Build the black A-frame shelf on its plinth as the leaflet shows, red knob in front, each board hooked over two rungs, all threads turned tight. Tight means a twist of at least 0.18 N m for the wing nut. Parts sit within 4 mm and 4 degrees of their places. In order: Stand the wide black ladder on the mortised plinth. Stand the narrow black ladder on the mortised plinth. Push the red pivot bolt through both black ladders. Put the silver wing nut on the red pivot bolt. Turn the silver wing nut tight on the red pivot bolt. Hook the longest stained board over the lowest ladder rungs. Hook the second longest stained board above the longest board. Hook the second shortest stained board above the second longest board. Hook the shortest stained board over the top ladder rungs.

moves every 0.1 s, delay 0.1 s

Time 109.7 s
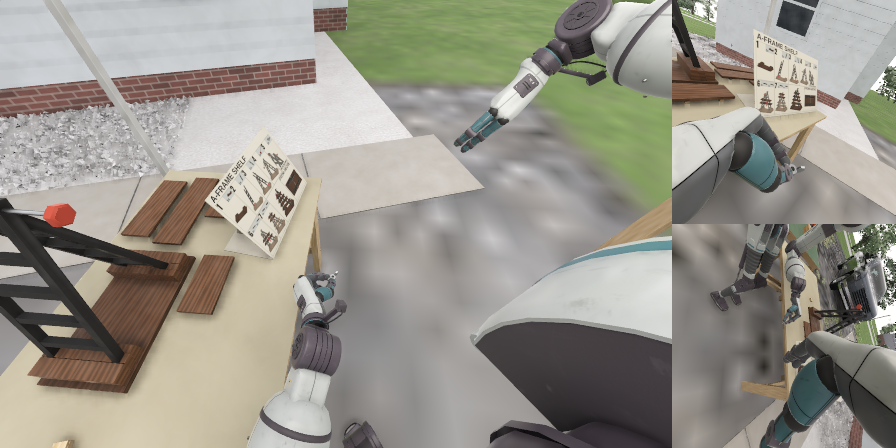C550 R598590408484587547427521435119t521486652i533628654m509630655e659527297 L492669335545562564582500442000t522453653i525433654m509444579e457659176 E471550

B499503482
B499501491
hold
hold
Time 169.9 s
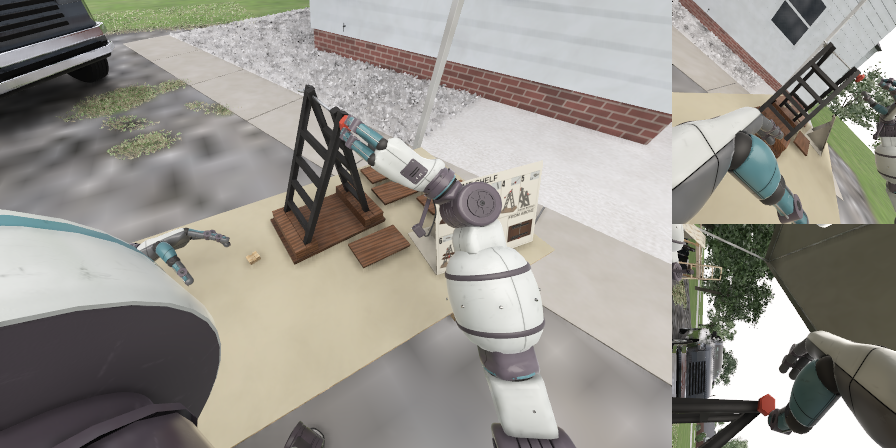C550 R514572368454503589433433468064t521516653i534600654m509600654e582641236 L407650337589529464464493407119t522514652i530370653m506370654e380635222 E534550

L483525464501500504500
L485522469
L488519475500500502500
L492514482500500502500
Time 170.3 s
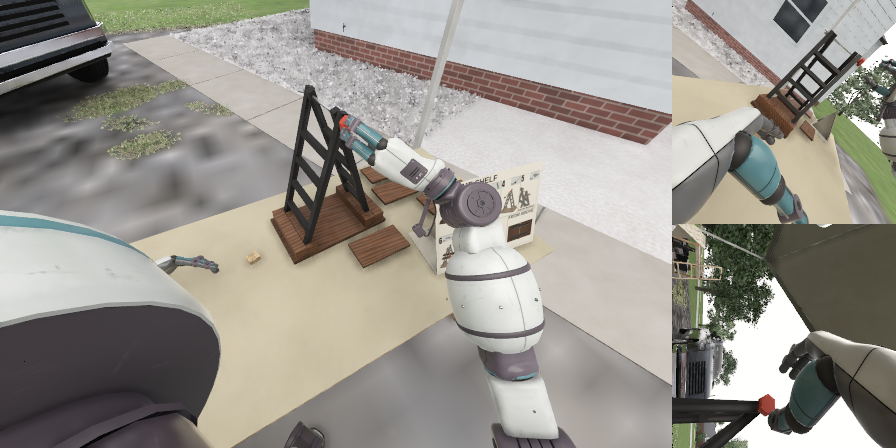C550 R514572368454503589433433468064t521516653i534600654m509600654e582641236 L400661322588532465466493406119t522514652i530370653m506370654e382633212 E534550

L496507491
hold
hold
hold
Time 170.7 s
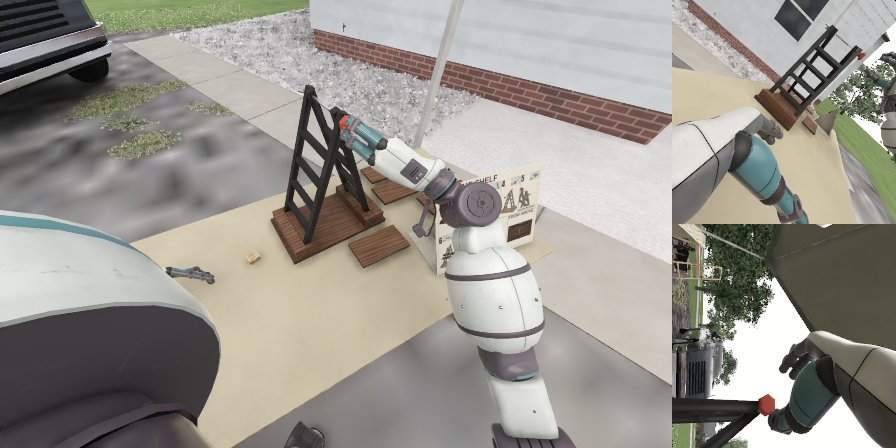C550 R514572368454503589433433468064t521516653i534600654m509600654e582641236 L399663318588534465466493406119t522514652i530370653m506370654e382632210 E534550

hold
hold
B501499500
B502498501
B504496502
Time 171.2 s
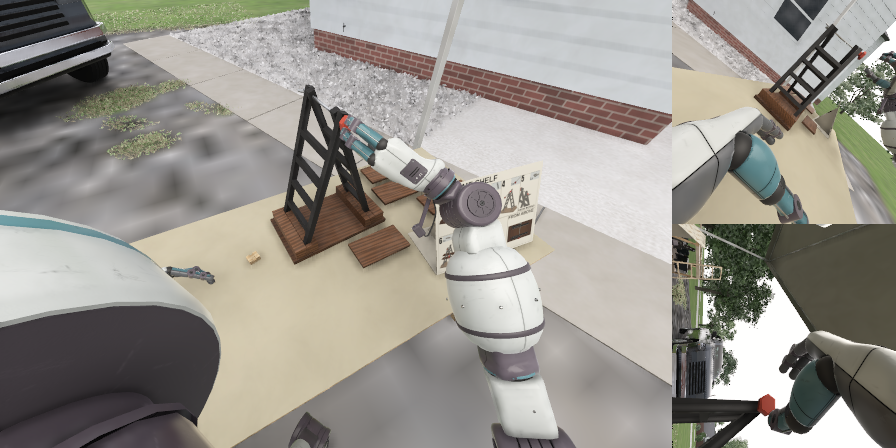C550 R514572368454503589433433468064t521516653i534600654m509600654e582641237 L399664319587534465466493406119t522514652i530370653m506370654e383632210 E534550

B507493502
B509490502
B511489503
B513487504
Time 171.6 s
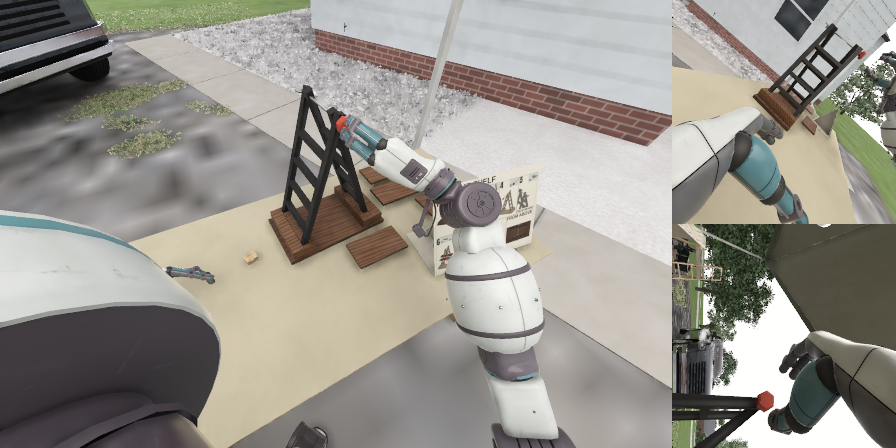C550 R514572368454503589433433468064t521516653i534600654m509600654e583641237 L399663319587534465466493406119t522514652i530370653m506370654e383632210 E534550

B516485505
L500500500 B518482506
B519481506
B521479506
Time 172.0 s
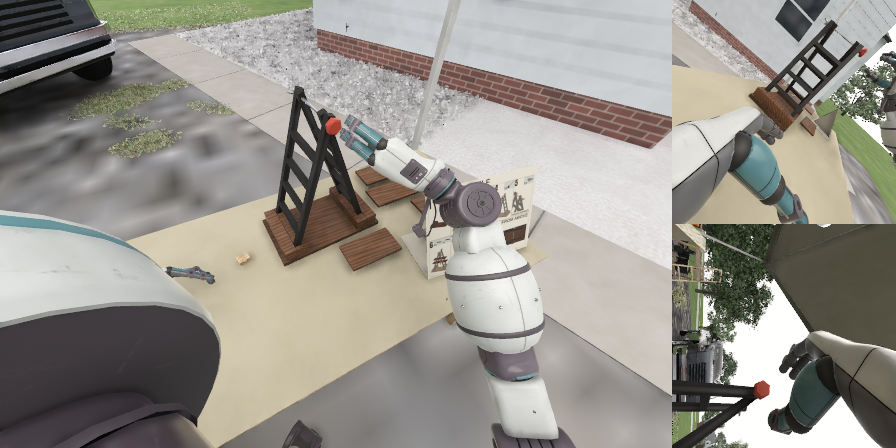C550 R514572368454503589433433468064t521516653i534600654m509600654e583641237 L399664318588534465466493406119t522514652i530370653m506370654e384632210 E534550

B523477507
B525475508
B527474508
B528472508
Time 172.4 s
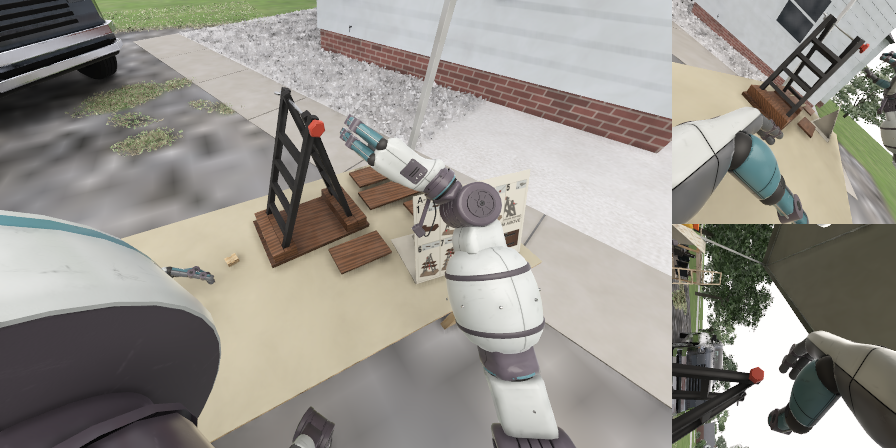C550 R514572368454503589433433468064t521516653i534600654m509600654e584641237 L399663319588534465466493406119t522514652i530370653m506370654e385632210 E534550

B530470509
B531469510
B533467510
B534466510
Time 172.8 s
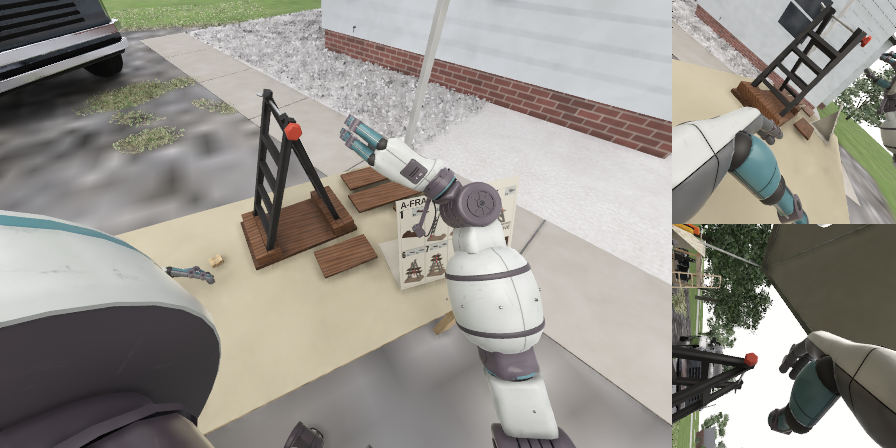C550 R514572368454503589433433468064t521516653i534600654m509600654e584641237 L399663319587534465466493406119t522514652i530370653m506370654e385632210 E534550

B535465511
B536464511
B538463511
B539462512
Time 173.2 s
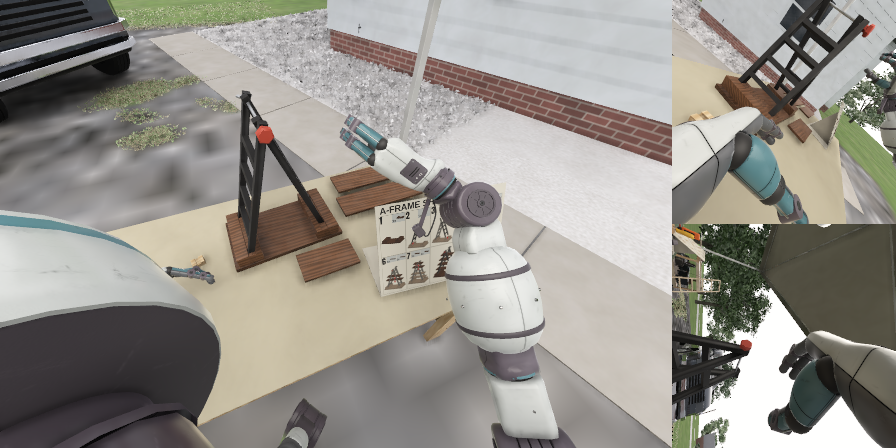C550 R514572368455503589433433468064t521516653i534600654m509600654e585641237 L399663319587534465466493406119t522514652i530370653m506370654e385632210 E534550

B539462512
B539461512
B540460512
B541460512
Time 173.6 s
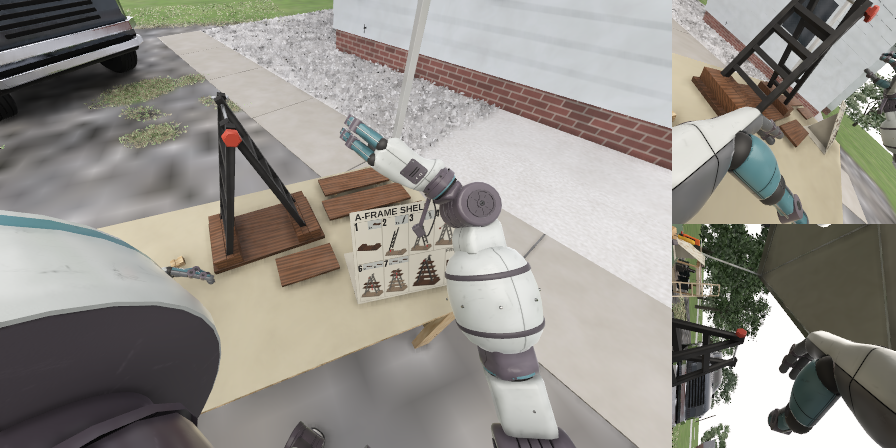C550 R514572368454503589433433468064t521516653i534600654m509600654e585641237 L399663318587534465466493406119t522514652i530370653m506370654e385632210 E534550

B541459512
B541459513
B542459513
B542460513
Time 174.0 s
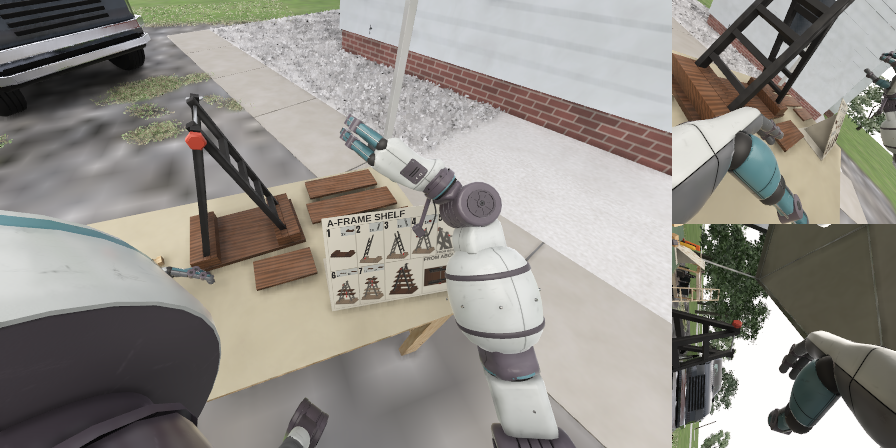C550 R514572368454503589433433468064t521516653i534600654m509600654e584641237 L399663318587534465466493406119t522514652i530370653m506370654e385632210 E534550

B541460512
B540460512
B540460512
B540460512
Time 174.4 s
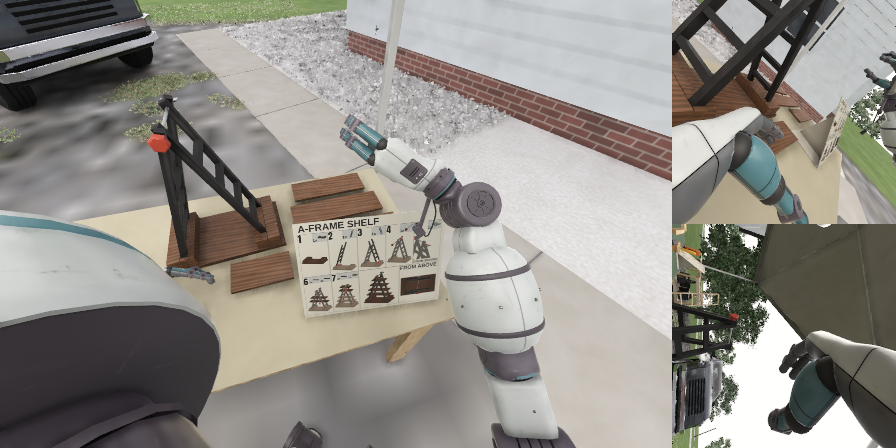C550 R514572368454503589433433468064t521516653i534600654m509600654e584641237 L399663318587534465466493406119t522514652i530370653m506370654e385632210 E534550

B540461512
B539462512
B538463512
B537463511
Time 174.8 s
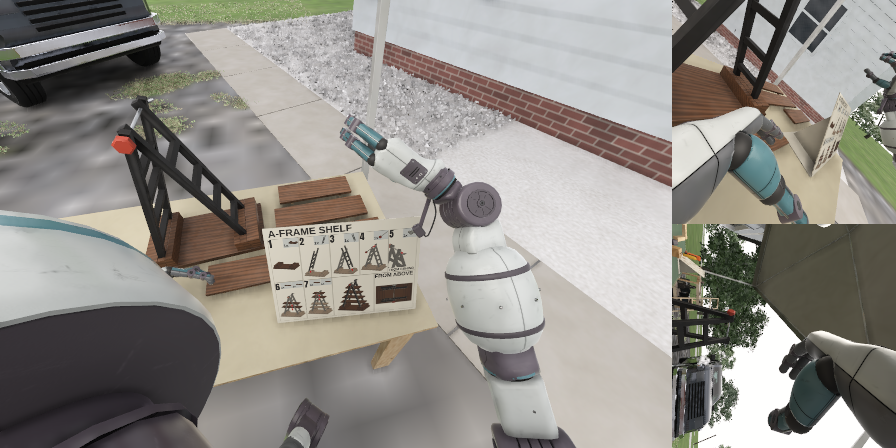C550 R514572368454503589433433468064t521516653i534600654m509600654e584641237 L399663318587534465466493406119t522514652i530370653m506370654e385632210 E534550

B535464511
B534466510
B533467510
B532468510
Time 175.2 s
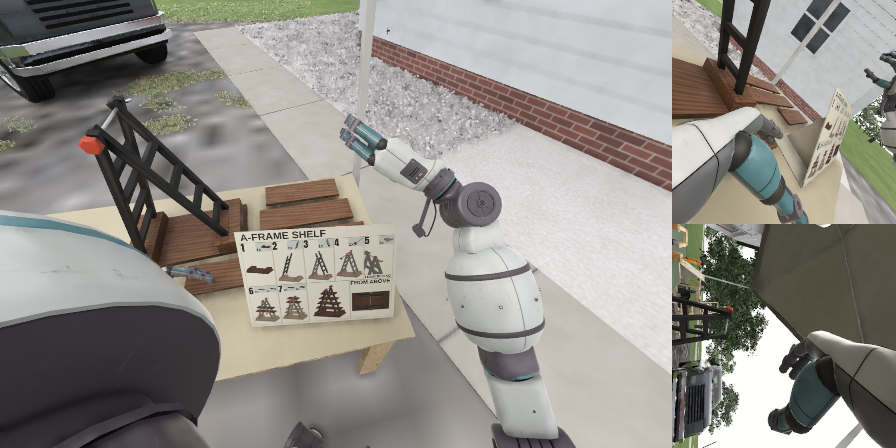C550 R514572368454503589433433468064t521516653i534600654m509600654e584641237 L399663319587534465466493406119t522514652i530370653m506370654e384632210 E534550

B531470509
B529472509
B527473508
B525475508
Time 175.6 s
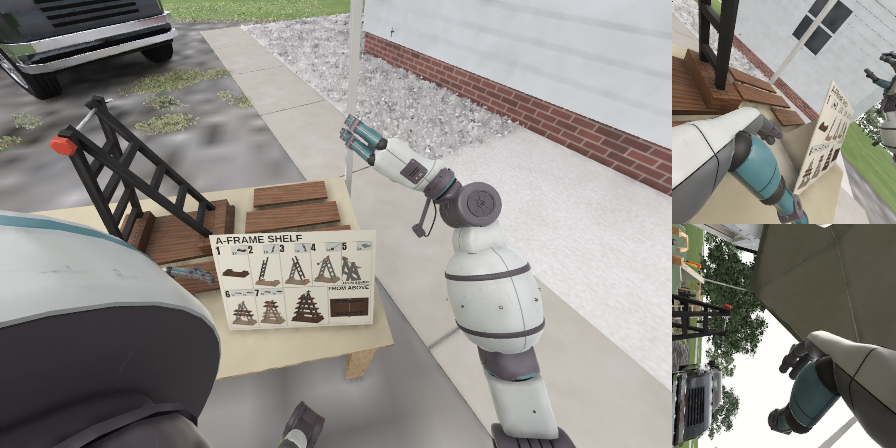C550 R514572368454503589433433468064t521516653i534600654m509600654e583641237 L399663318587534465466493406119t522514652i530370653m506370654e384632210 E534550

B524476507
B522478507
R500500500 B520480506
B518482505
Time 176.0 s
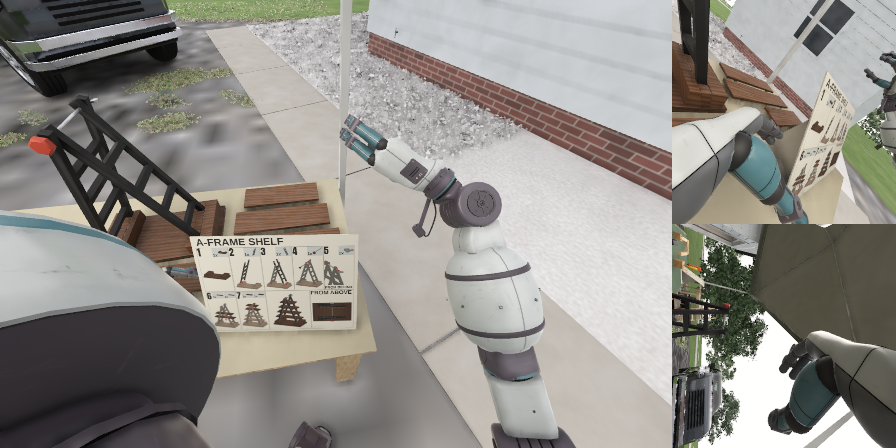C550 R514572368454503589433433468064t521516653i534600654m509600654e583641237 L399663318587534465466493406119t522514652i530370653m506370654e383632210 E534550

B516484505
B514486504
B512488504
B509490503
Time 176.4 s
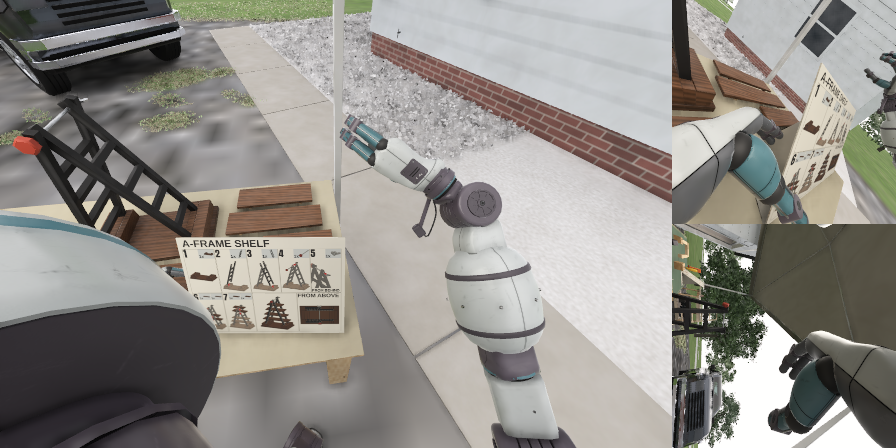C550 R514572368454503589433433468064t521516653i534600654m509600654e582641237 L399663318587534465466493406119t522514652i530370653m506370654e383632210 E534550

B507493502
B505495501
B503497501
hold
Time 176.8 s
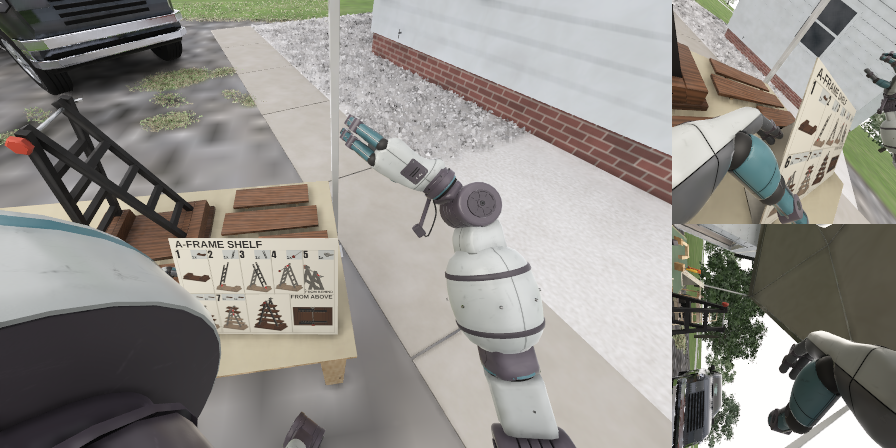C550 R514572368454503589433433468064t521516653i534600654m509600654e582641236 L399663318587534465466493406119t522514652i530370653m506370654e382632210 E534550

hold
L489494509498499505500
L479488518497498511500
L474483526496498515500
